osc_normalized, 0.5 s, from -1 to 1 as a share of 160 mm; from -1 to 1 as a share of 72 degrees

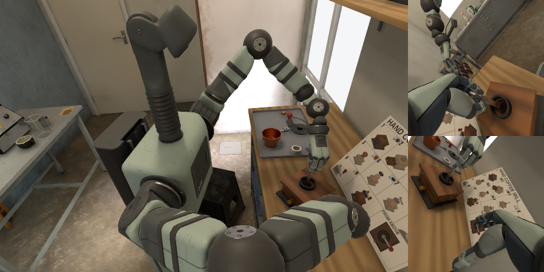R 522 -40 174, 1 0 -100, 56 83 1, 81, tips 13 -10 103, 18 89 104, 3 90 105, -11 90 102. L 458 180 177, -3 -6 -100, -23 97 -5, 9, tips 12 -26 104, 21 -52 106, 5 -43 103, -8 -36 47. Base. Camera 328 -438 780, -30 74 -61, 95 29 -12

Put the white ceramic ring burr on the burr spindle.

[0.000, 0.000, 0.000, 0.000, 0.000, 0.000, -1.00, 0.000, 0.000, 0.000, 0.000, 0.000, 0.000, 0.000, 0.000, 0.000, 0.000, 0.000, 0.000, 0.008, 0.010, 0.188, 0.000, 0.000, 0.000, 0.23, -0.001, 0.027, 0.001, -0.005, -0.032, -0.001, 0.000, -0.066, 0.009, 0.000, 0.009, 0.040, 0.000, 0.000, 0.000]
